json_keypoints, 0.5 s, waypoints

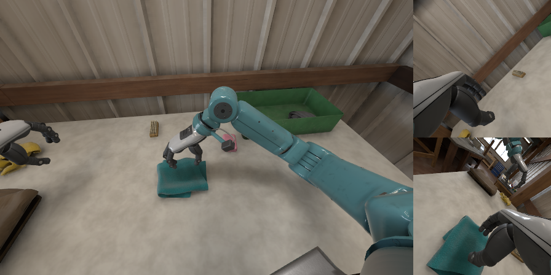R 466 -79 97, 1 1 -100, 28 96 1, 52, tips 15 13 124, 21 80 126, 4 80 125. L 564 240 193, 35 -12 -93, -87 32 -37, 39, tips 15 -20 124, 21 -74 125, 4 -74 125. Base. Head -22 45. Camera 171 -30 498, 66 -27 -71, -37 -93 0
{"right": {"points": [465.0, -79.9, 217.2, 455.5, -113.4, 96.9, 475.9, -44.7, 97.5], "thumb": [14.6, 13.4, 124.2], "index": [21.3, 80.0, 125.6], "middle": [4.2, 80.0, 125.4]}, "left": {"points": [521.4, 254.7, 304.5, 537.8, 249.5, 182.1, 589.7, 230.7, 204.3], "thumb": [14.7, -19.9, 124.5], "index": [21.1, -74.4, 125.3], "middle": [4.1, -74.4, 125.3]}, "base": [0.0, 0.0, 0.000], "head": [-0.384, 0.784]}

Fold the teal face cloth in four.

{"right": {"points": [453.5, -125.7, 227.4, 443.7, -159.2, 107.2, 464.0, -90.6, 107.7], "thumb": [14.8, 13.1, 124.3], "index": [21.2, 80.2, 125.6]}, "left": {"points": [521.2, 254.7, 304.9, 537.7, 249.5, 182.5, 589.4, 230.8, 204.6], "thumb": [14.8, -19.6, 124.5], "index": [21.1, -74.2, 125.3]}, "base": [0.0, 0.1, 0.000], "head": [-0.385, 0.783]}
